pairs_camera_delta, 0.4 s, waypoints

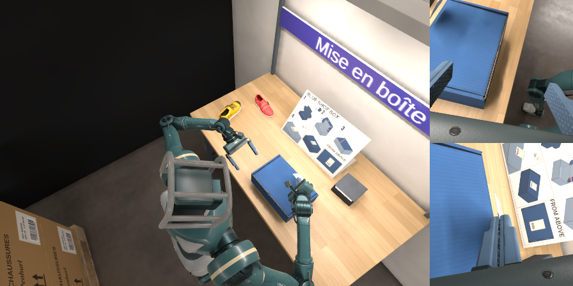R 393 177 1175, 21 -40 89, 52 -73 -45, 0. L 153 83 1214, 57 80 16, -78 59 -21, 110. Base. Camera 1352, -10 -52 -85

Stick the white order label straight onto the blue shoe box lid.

R: position x=-37 y=+2 z=+12 rotation rx=+0.0 ry=-0.3 rz=+0.5 grip=-1 | L: position x=+0 y=+0 z=+0 | base forward=+0 left=+0 turn_left=+0.0
